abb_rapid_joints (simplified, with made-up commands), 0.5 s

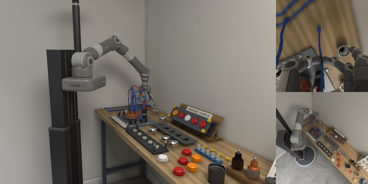R joints -80 65 -29 79 28 52 11, 365 577 93, -1 5 -100, 98 20 0, 2, tips 0 -15 158, 30 96 176, 0 10 160, -30 96 176. Torso joints 977. Base. Camera 750 -1318 558, -23 96 -18, 97 23 1
MoveAbsJ [-79.7,65.3,-28.8,78.7,27.7,51.7,10.8], v10, fine, tool0;
g_MoveTo 1.8;
Set_thumb [0.0,-14.7,157.6];
Set_index [30.3,95.7,175.7];
Set_middle [0.0,10.4,160.1];
Set_ring [-30.3,95.7,175.9];
Set_torso [977.3];
Set_base [0.0,0.0,0.0];

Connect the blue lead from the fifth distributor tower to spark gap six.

MoveAbsJ [-80.8,74.7,-30.0,65.4,22.0,58.3,13.7], v150, fine, tool0;
g_MoveTo 9.5;
Set_thumb [0.0,-22.3,157.9];
Set_index [30.3,119.1,161.7];
Set_middle [0.0,19.3,159.4];
Set_ring [-30.3,120.9,159.8];
